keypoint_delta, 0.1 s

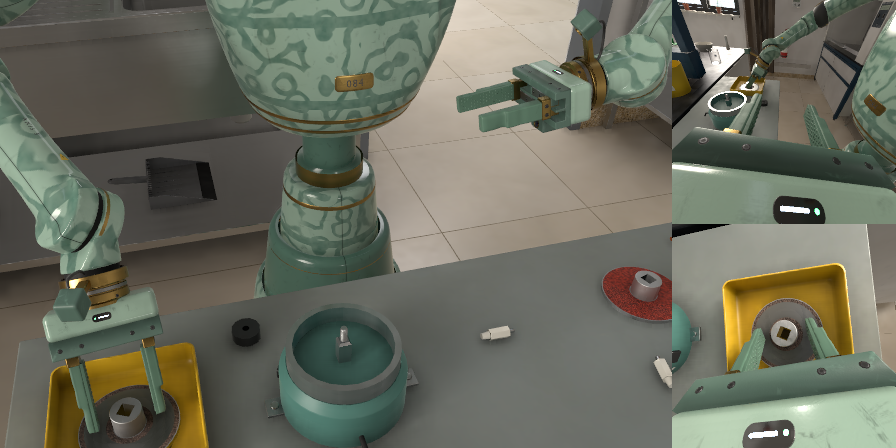R -222 587 440, 21 82 -53, -93 0 -37, 58. L 176 380 727, -96 15 -24, -22 14 96, 60. Camera 620, 0 61 80, 100 -1 0

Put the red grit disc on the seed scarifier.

R500475500 L514506507501505469522515475
